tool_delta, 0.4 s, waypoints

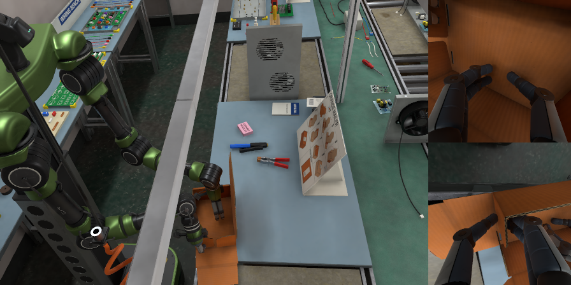R -187 1303 791, 13 97 22, -6 -21 98, 1, tips 0 -11 146, 12 7 148, -12 8 147. L -125 1314 933, 8 93 -37, -19 38 91, 24, tips 0 21 146, 12 -20 146, -12 -20 146. Base. Camera 1342, -8 69 72, 99 11 0

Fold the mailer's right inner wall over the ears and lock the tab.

R498499492477499503499t500528482i500477487m500480489 L503507510500501500522t500523504i500500500m500500500 B500500500
